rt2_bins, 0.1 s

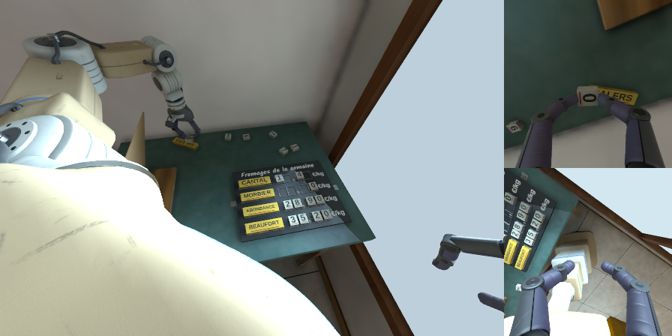R 293 -180 1134, 0 0 -100, -18 -98 0, 40, tips 0 -29 146, 0 28 147. L 316 597 950, 0 1 -100, -51 86 1, 25, tips 0 21 145, 0 -20 146. Base. Head 40 52. Camera 74 51 1432, 47 39 -79, 64 -77 0

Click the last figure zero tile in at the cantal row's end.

0 128 128 128 128 128 128 174 128 128 128 128 128 128 126 105 126 128 128 108 234 128 128 128 128 128 128 128 128 128 128 128
